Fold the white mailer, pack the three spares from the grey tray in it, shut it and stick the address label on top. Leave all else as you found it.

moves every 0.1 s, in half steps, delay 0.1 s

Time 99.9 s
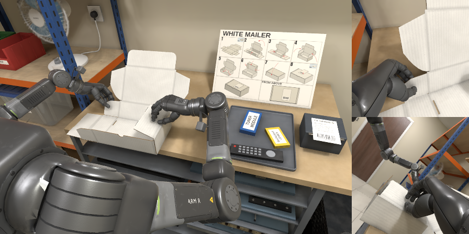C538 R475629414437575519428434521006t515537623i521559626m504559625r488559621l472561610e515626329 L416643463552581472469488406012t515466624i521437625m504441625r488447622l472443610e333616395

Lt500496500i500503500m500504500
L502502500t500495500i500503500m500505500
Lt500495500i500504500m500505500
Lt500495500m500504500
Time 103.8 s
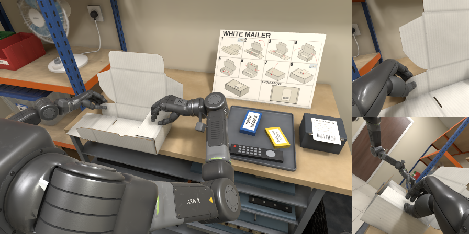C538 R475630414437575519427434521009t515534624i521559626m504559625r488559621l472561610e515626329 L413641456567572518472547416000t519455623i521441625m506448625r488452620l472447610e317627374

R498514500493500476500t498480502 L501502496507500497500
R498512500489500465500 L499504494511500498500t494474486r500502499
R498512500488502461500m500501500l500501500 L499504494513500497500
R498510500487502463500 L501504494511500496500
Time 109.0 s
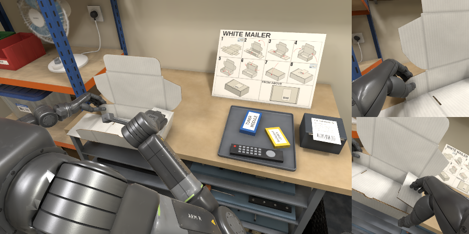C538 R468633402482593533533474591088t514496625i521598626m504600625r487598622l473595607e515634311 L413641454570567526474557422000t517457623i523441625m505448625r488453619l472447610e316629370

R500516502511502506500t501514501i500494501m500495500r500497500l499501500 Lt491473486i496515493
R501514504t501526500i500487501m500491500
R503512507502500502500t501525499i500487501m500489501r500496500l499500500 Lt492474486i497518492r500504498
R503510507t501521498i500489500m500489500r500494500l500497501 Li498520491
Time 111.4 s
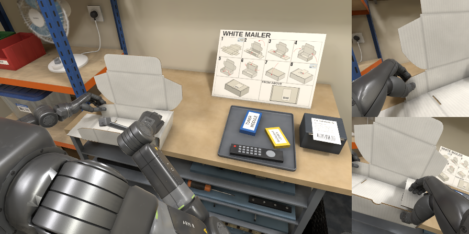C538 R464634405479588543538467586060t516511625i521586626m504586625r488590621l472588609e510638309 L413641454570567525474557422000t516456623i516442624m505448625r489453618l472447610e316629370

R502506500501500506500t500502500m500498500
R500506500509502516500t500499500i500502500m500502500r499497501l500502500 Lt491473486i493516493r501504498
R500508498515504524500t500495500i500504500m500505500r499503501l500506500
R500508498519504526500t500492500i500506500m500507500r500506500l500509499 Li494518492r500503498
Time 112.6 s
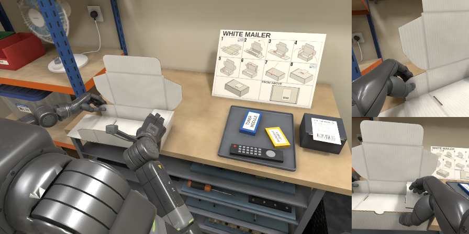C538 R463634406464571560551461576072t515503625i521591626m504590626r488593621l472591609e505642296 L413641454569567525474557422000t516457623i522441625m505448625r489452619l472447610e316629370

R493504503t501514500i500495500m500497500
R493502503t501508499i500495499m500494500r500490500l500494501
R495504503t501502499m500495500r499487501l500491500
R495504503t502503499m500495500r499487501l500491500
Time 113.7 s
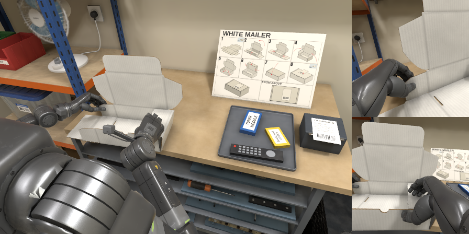C538 R462633407465571562552459575051t514513624i521581625m504579625r488584622l473579609e503643296 L413641454569567526474557422000t516457624i523441625m505448625r488452619l472447610e316629370

R495512495484498486500t501499500i500501500m500502500r500497499l500502500
R492512490479498481500t501493500i500506500m500507500r499504499l499510500
R494510491477498481500t500498500i500501500m500502500r499499499l500506500
R499506496470494479500t500493500i500505500m500506500r499503500l500506499
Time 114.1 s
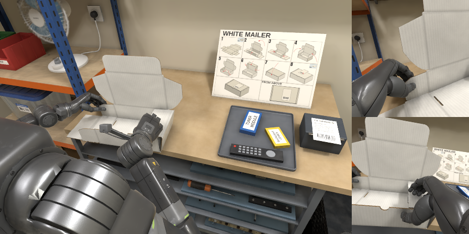C538 R461634406471577556548461579057t515511624i521584625m504583625r489587622l473584610e504642300 L413641454570567526474557422000t516457624i524441625m505448625r488451619l472447610e316629370

R506498499460488477500t500499500i500501500m500501500r499498500l500501500
R510494502454482476500t500494500i500506500m500507500r498503501l500504499
R512494502452480476500t500499500i500501500m500501500r498500501l500501500
R511492504454478476500t500494500i500506500m500506500r498506501l500505498
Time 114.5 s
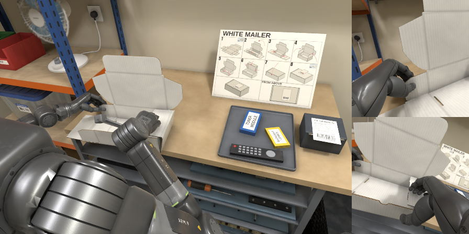C538 R462634404481592535537474589067t515506624i521588625m504588625r488590621l472590609e507638315 L413641454570567525474557422000t516457624i524441625m505448625r488451619l472447610e316629370

R511490504456474478500t500498500i500501500m500501500r499502500l500502499
R515490505461468482500t500496500i500504500m499505500r500504500l500504498
R517492506470462486500t500499500i500500501m499502500r501499499l499502499
R521496507482456488500i500500501m499502501l499503499
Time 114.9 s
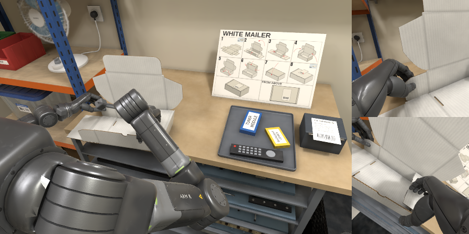C538 R464632404493600503518498598075t515502624i521592625m504591625r487594622l473591609e509630332 L413641454570567525474557422000t516457624i524441625m505448625r488451619l472447610e316629370

R523500507491450492500t500502500i500497500m500499501l499502500
R523502507497446495500t500505501i500499500r500498500 Lt495474487i496522489r501503499
R523502507498444498500t501512501i500497500m500497500r500497500l500499500
R523502509500446498500t501519500i500493501m500495500
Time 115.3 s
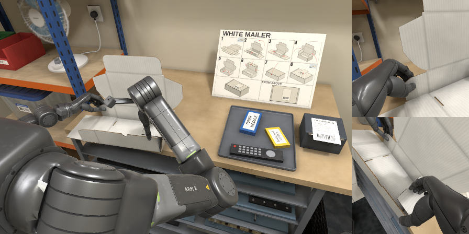C538 R468631405500600493484507599073t515503624i521591626m504591625r487593621l473592608e515624334 L413641454570567525474557422000t516457624i523441625m505448625r489451619l472447610e316629370

R524504511502446500500t501516499i500492500r500497500l500498501
R522504511502446500500t500493499i500499499m500499500l500498501
R524504511502446502500t499488500i500501499r500497500
R522504513503446503500t499489500r500499500
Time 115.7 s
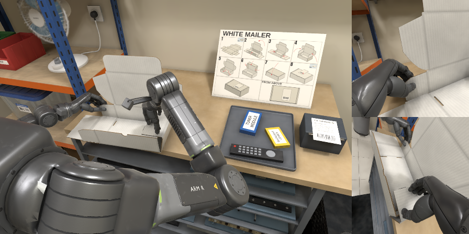C538 R473631407503600495449506586053t516518624i521585626m504586625r487589621l473591609e520620332 L413641454570567525474557422000t516457624i523441625m505448625r489451620l472447610e316629370

R519506514507446508500t500497500r500499500l500499500
R519506516508446510500i500499500
R519508518508446512500t500501500m500499500r500498500l500499500
R517508518510448512500t500504500i500498500
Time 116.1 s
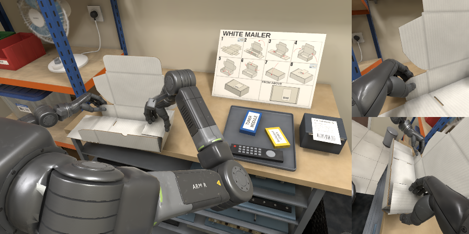C538 R476632411500600499421501562064t515507625i521587625m504586625r487587621l473589609e521617333 L413641454569567525474557422000t516457624i523441625m505448625r489451620l472447610e316629370

R515510517509450516500t500509500i500496500m500498500l500499500
R513514515511458527500t500512499i500493500m500497500
R514516513513468535500t500500499i500498500m500498500r500497500l499498500
R508516510511480533500t500496500m500498500l499498500
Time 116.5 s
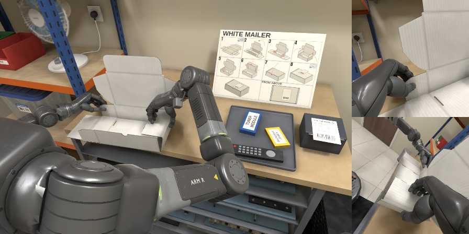C538 R479633415487599503406487532052t515516624i521582625m504584625r487586621l473587609e519616338 L413641454569567525474557422000t516457624i523441625m505448625r489451620l472447610e316629370

R503512507507488524500t500498500i500498500m500498500
R495508505503494513500t500503500i500498500m500500501r500495500l500495500
R493504503503498507500t501513499i500494500m500498500r500494500l500494500
R491502502502500502500t502524496i500488499m500495500r500494500l500494500
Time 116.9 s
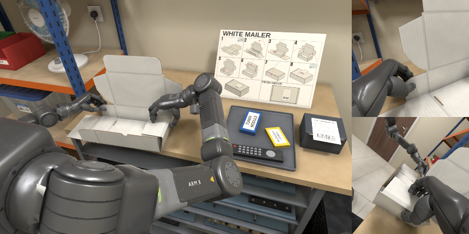C538 R479635417468595507408468520051t515514624i521580625m504582625r487582621l472584609e517618338 L413641454569567525474557422000t516457624i523441625m505448625r489451619l472447610e316629370

R491502502502500502500t503536489i500481496m500490498
Rl500499500
Rt501522493i499487497m500491499r500498500l500498500 Lt496475487i497523488m499511493r500502499
Rt499510498i500493499m500496500r500493500l500493500
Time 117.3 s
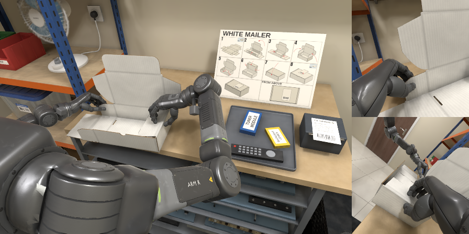C538 R478635417467594507408466520023t518533621i521569624m504573624r488576621l472578609e516618339 L412641454569567526474557422000t516457624i522441625m505448625r489452619l472447610e316629370

Rt498502500i500497500m500500501l500493500 Lt496475488m501510495
Rt498497501i500501501m500504501r500495500 Lm503508496r500502499
Rt498498500i500504501
Rt498501500i500502501m500499500l500499500 Lm500510494
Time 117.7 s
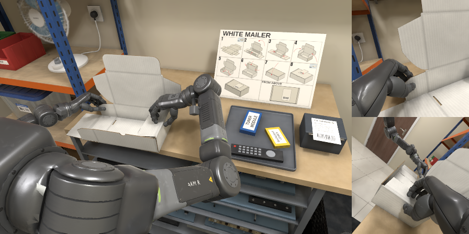C538 R478635417467594508408466520023t517530623i521566624m504571624r488569621l472571609e516618339 L413641454569567526474557422000t516457624i522441625m504448625r489452619l472447610e316629370

Rt498501500m500499500r500497500l500497500
Rt499501500l500497500
R492510498508506493500t499500500r500499500l500499500 Lm502508495r500503499
R486520497517512487500t499496501i500502501m500501501r500504500l500503500
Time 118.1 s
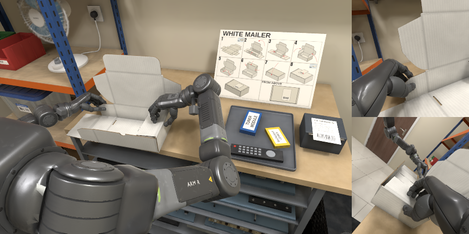C538 R478635417467594508408466520027t516528624i521569625m504571624r488567621l472569609e516618339 L413641454569567526474557422000t516457624i522441625m502449624r489452619l472447610e316629370

R486526499526516481500t499494501i500505501m500502501r500507500l500507500
R491528502531514478500t499496500r500506500 Li498524488m501509495r501504498
R495526505532510474500t499498500i500503500l500504500
R499524504531508472500
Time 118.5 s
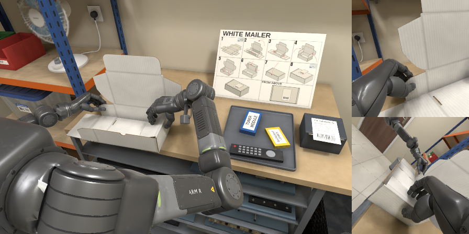C538 R476638418478595524407473523039t515519625i521574626m504573625r488573621l473575609e517623332 L413641454569567526474557422000t516457624i521441625m503448625r488453619l472447610e316629370

R501522506531508472500i500499499r500501500
R501522506531506472500 Lr500502499
R501524506529504471500t500502499i500497499
R501524506529504469500t500503499
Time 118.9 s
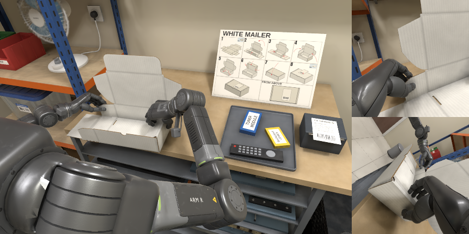C538 R476641421497590544404485524042t515518625i521576625m504573625r487574621l473576609e518626326 L413641454569567526474557422000t515457624i520441625m502449624r489453619l472447610e316629370

R501524506529502469500t500502499i501500500
R501526506531502470500t501506500i500499501m500499500r500495500l500495500
R503520503523502478500t502518497i500493500m500496499
R504512499512500490500t503531492i499484497m500492498
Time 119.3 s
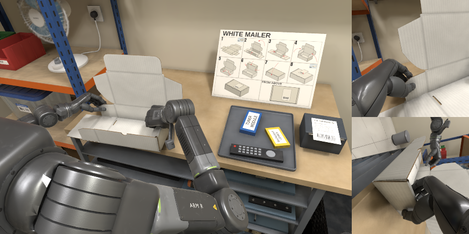C538 R477644423515578561403500524041t515518624i521576625m504573625r487573621l473575609e517628321 L413641454569567525474557422000t515457624i520441625m502449624r489453619l472447610e316629370

R504506499t504540486i499479495m500490497l500499500
R502504498501500504500t504534487
R498504500t503532487i500483495m500492498r500496500l500496500
R498504500t503531486i500481494m500493498r500494500l500494500
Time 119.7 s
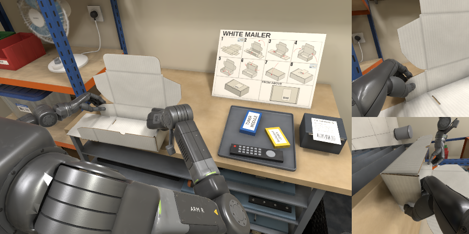C538 R478645423518574565403503525018t515532622i520567624m504564623r488569621l473571609e518629318 L412641454569567526474557422000t515457624i520441625m502449624r489453619l472447610e316629370

R500504498500498502500t504532486i500480493m500492498
R502506498499498504500r500497500l500497500
R504506499501500504500
R502506498t503531486
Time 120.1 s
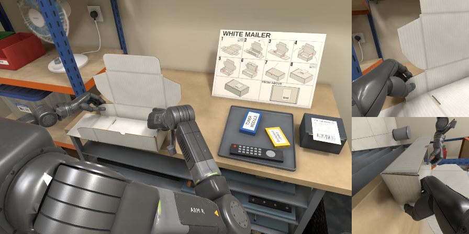C538 R479645422517574565403501524016t515533623i520566624m504562623r488563621l473565609e518629318 L412641454569567526474557422000t515457624i520441625m502449624r489453619l472447610e316629370

R504506499502500502500
R504506499499500504500
R504506499501500506500
R504504499502500509500
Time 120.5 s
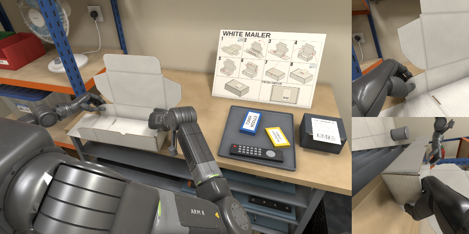C538 R479645422515574566403498524016t515533623i520566624m504563624r488563621l473565609e518629317 L412641454569567526474557422000t515457624i520441625m502449624r489453619l472447610e316629370

R504504499502500511500m501491496
R504504499501500513500
R504504499503500513500t504528487
R504502499503500513500
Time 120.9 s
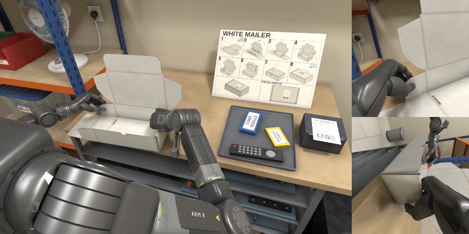C538 R480645422510574566403492524015t514534622i521565624m505563624r488563621l473565609e518630315 L413641454569567526474557422000t515457624i520441625m502449624r489453619l472447610e316629370

R502502498503500513500
R502502498503500513500t505528487i499481493m500487495r500497500l500497500
hold
Rt505527488r501494498
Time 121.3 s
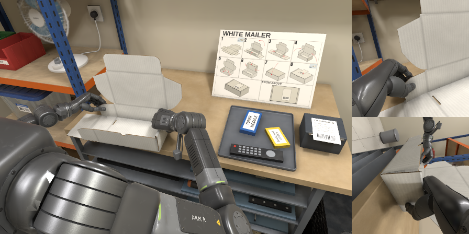C538 R480645422504573568405483524009t514537621i520561623m505562623r487563622l473564609e518631313 L413641454569567526474557422000t515457624i520441625m502449624r489453619l472447610e316629370

Rt505526488i500488496m500490496r501493497l500496499
hold
hold
R498504502497500493500t505525489i501491496r500496499
R495508503495500483500t504520493i501494498m500493497r500497499
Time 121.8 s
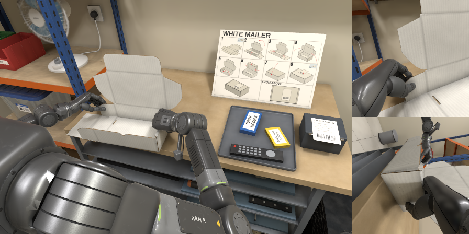C538 R480645422504573568405482524004t514538621i520556623m504558623r488560621l472562609e518631312 L413641454569567526474557422000t515457624i520441625m502449624r489453619l472447610e316629370

R495510505495500476500t504516495i500496499m500494498
R495514505495500476500t503513496i500497499m500495498l500499500
R497522505495500483500t502512496i500497499r500499500
R497530503t502510497i500498499m500496498
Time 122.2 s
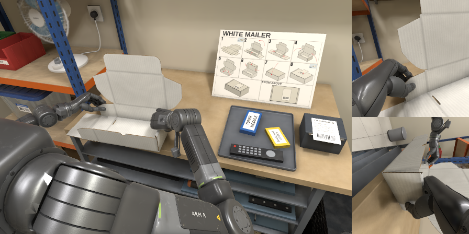C538 R480646422514574566403496524004t515537622i521557623m504557623r488558620l473560609e519629316 L413641454569567526474557422000t515457624i520441625m502449624r489453619l472447610e316629370

R498534502t502510497m500497499
R498532500t503510497i500499500m500498499
R500536500t503510497
R500542500498498500500t503513496m500501502
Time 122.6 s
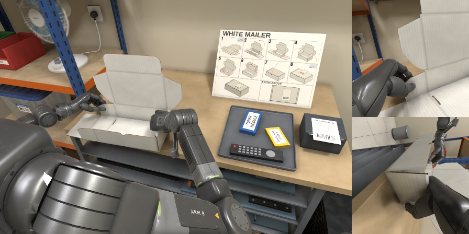C538 R480648423516574566403500525005t513536623i521557623m504556622r488558621l473560609e518629316 L413641454569567526474557422000t515457624i520441625m502449624r489453619l472447610e316629370

R500542500
Rm500501501
Rt504513496 L506506501500500500500
hold
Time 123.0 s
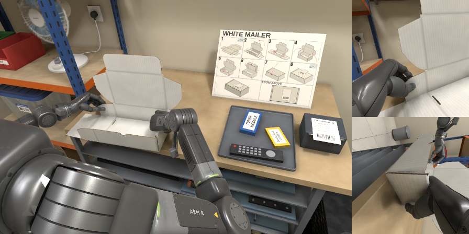C538 R480649423516575564403500525007t512535623i521557624m504557624r488558621l473560609e518629317 L412641453569567526474557422000t515457624i520441625m502449624r489453619l472447610e316629370

R502538500
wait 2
R502528500t504512496
R502520500
R502510500
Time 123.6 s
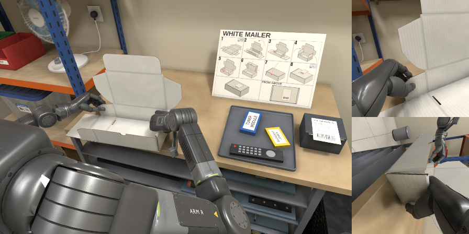C538 R480649423516576563403500525007t512535623i521557624m504558624r488558621l473560609e518629318 L412641454569567526474557422000t515457624i520441625m502449624r489453619l472447610e316629369

R502502500t504515495i500497499m500497499
R500492500m500497500
R500486500
hold
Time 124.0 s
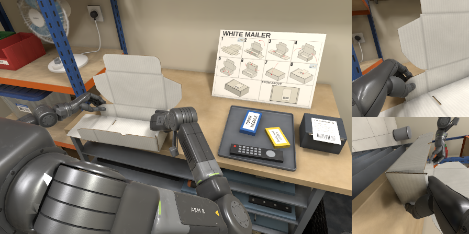C538 R480648423517575563403501525006t514536623i521557624m504557624r488558621l473560609e519629318 L413641454569567526474557422000t515457624i520441625m502449624r489453619l472447610e316629369

R498494500t501514495
hold
Rt500514495
hold
Lt497487495i500513495m501505498r500501499
Lt501500500i500501500m500501500r500501500
Lt500501500i500499500m500499500r500499500l500499500
Rt499514495 Lt500501500i500499500m500498500r500498500l500498500
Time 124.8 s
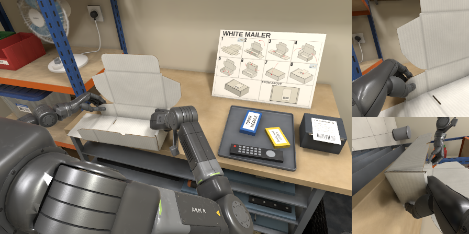C538 R480646423517574565403500524006t515536623i521557624m504557624r488558621l473560609e519628317 L413641454569567526474557422000t516458624i520440625m502448625r488452620l472447610e316629369

Lt499501499i500499499m500498499r500498500l500497500
Rt499511497m501497499
Rt499508498i500499500r500501501
Rm500497499
Rt499509497i500498500 Lt500507501i500496501m500494501r500495500l500494500
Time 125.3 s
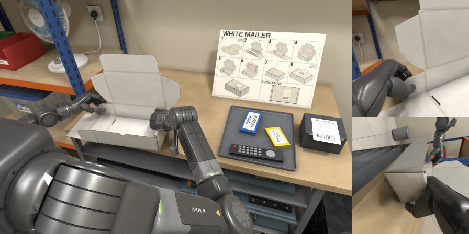C538 R480646423516574565403500524005t514537624i521557624m504557625r488558621l473560609e519628317 L413641454569567526474557422003t515460623i520438624m502446624r488450620l472444610e316629369

Rr500499500 Lt500509501
Ri500497499m500496498 Lt500507501i501497501m501495501r499491502l500494500
Rt499510497 Lt500502500i501500500m502498500r499493502
Rr500499500 Lt500503500i501498500m501496500r499491501l500495500
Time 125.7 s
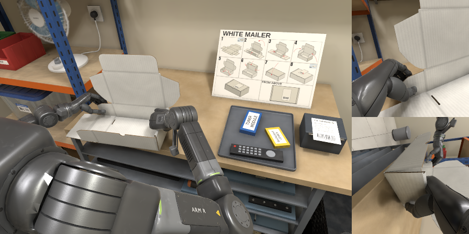C538 R480646423516574565403500524005t513537624i521557624m504557625r488558622l473560609e519628317 L413641454569567526474557422015t515467624i520435625m502440625r488444620l472438610e317629369

Li500499500m501496500
Li500501500
hold
L498496500t500504500i500499500m500497500r500496500l500497500
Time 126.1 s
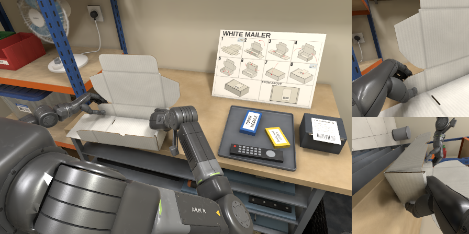C538 R480646423516574565403500524005t513537624i521557624m504557625r488558622l473560609e519628317 L413641454569567526474557422020t515470624i521435625m504436625r487436621l472433610e317629369

L494488501
L490478500t500505500i500495500m500495500r500495500l500495500
L487476501t500504500m500496500r500496500
L484466499495500503500t500504500i500496500m500496500r500496500l500496500
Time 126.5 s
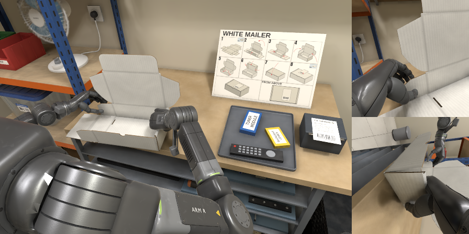C538 R480646423516574565403500524005t513537624i521557624m504557625r488558622l473560609e519628317 L412638454569567526474557422028t515475624i521431625m504431625r487431621l472429610e315628370

Rt498509496m501495498r500498499 L477452493490500508500t500504500i500497500m500497500r500497500l500497500
L475446482476500515500t500505500i500496500m500496500r500496500l500496499
L480456467462498525500
Rt498510497r500499500 L489468457453498531500t500504500i500496500m500496500r500496500l500496500
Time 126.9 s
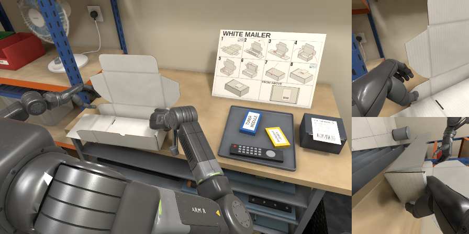C538 R480646423516574565403500524005t513537623i521557624m504557625r488557621l473560609e519628317 L407629452564574518471546416038t515480624i521427625m504427625r487426621l472424609e311623372

L494478450450498534500
L504484444453498537500t500504500i500496500m500496500r500496500l500496500
L517490438461500539500m500497500
L535492430475504540500t500504500i500496500m500496500r500496500l500496500
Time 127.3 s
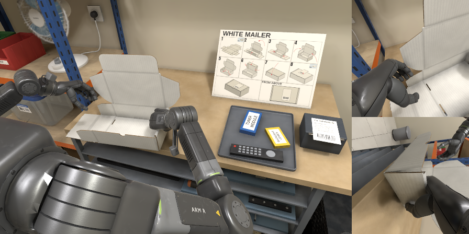C538 R480646423516574565403500524005t513537624i521557624m504557625r488558622l473560609e519628317 L406625441545589493466510406046t515484624i521422625m504422625r487422621l472420609e311614382

L557496424494508538500t500504500i500496500m500496500r500496500l500496500
L572500419509510535500t501504500i500496500m500496500r500496500l501497500
L581502419516512532500t501505500i500495500m500495500r500495500l501496500
L583502419518514532500l500496500
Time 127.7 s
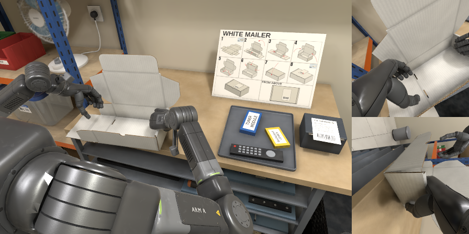C538 R480646423516574565403500524005t513537624i521557624m504557625r488558622l473560609e519628317 L416625426521597489461498408056t515488624i521418626m504418625r487417621l473415609e324613393

L581502419520514531500t500506500i500494500m500494500r500495500l500497500
L585512426515512526500t500504500i500497500m500497500l500497500
L592526444509506516500t500504500i500497500m500497500r501497500l500497499
L579530466t500502500e587506506
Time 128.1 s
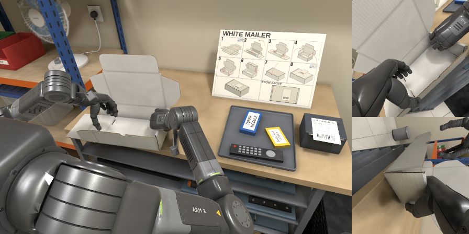C538 R480646423516574565403500524005t513537624i521557624m504557625r488558622l473560609e519628317 L432626412502600499454500411067t515494624i521412626m504412625r487411621l472410609e347615401

L543518482r500499500
hold
L496502499
hold
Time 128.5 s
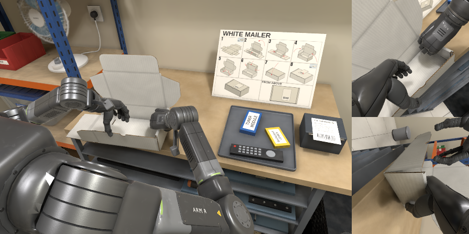C538 R480646423516574565403500524005t513537624i521557624m504557625r488558622l473560609e519628317 L440629408500600500454500411070t515496624i521411626m504411625r487410621l473412610e359615402

R498500498
hold
L500522498
L504558499500496500500
L506588501500492500500
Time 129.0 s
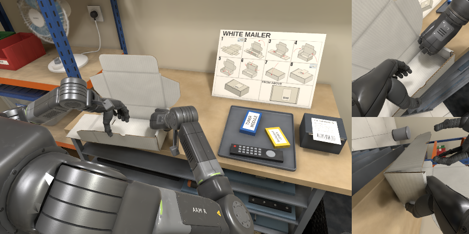C538 R480646423516574565403500524005t513537624i521557624m504557625r488558622l473560609e519628317 L440630409500600500454500411070t515496624i521411626m504411625r487410621l473412610e358616401

L505598505
L501586506
L499562504
L500534502496500501500
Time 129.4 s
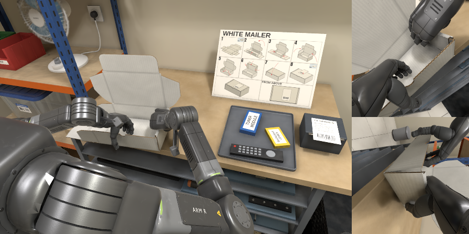C538 R480646423516574565403500524005t513537624i521557624m504557625r488558622l473560609e519628317 L441648409500600499457499410070t515496624i521411626m504411625r487410621l473412610e355623396

L502520500486500507500e509494506
L501518504470500516500e525486516
Rt499512496i499496499m500494497 L502510509456500523500
Rt499514495i499495499 L502508511445500527500i500498500m501497501
